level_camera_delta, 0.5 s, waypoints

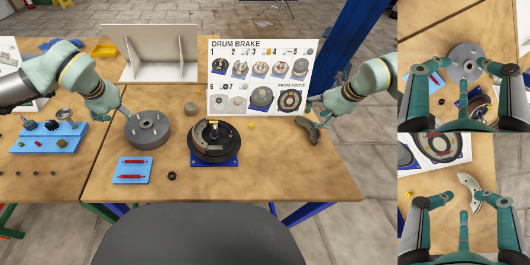R 424 465 455, -4 94 33, 75 25 -61, 46, tips 0 -31 147, 27 16 146, -27 16 147. L -260 405 417, -4 91 42, -8 -42 90, 56, tips 0 36 147, 31 -18 146, -31 -18 147. Base. Head 0 51. Camera 570, 0 78 63, 100 0 0

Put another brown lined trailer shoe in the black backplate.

R551527493509428476501t500500500i500500500m500500500 L500500500500500500501t500500500i500500501m500500500 B500500500
